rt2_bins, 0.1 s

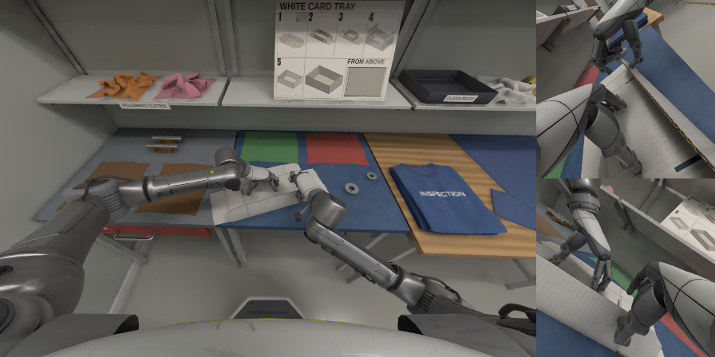R 563 -105 60, 44 14 -89, 85 27 46, 29, tips 14 19 122, 16 81 124, 6 47 80, -11 43 72. L 579 24 16, 2 -3 -100, -29 96 -3, 103, tips 9 9 133, 25 -108 136, 5 -113 136, -11 -113 132. Base. Head 0 50. Camera 129 0 639, 64 0 -77, 0 -100 0

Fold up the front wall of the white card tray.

0 131 129 126 128 128 128 229 128 128 128 128 128 128 128 128 128 128 128 128 128 128 128 128 128 128 0 128 128 128 128 128 128 128 128 128 128 128 128 128 128 128 128 128
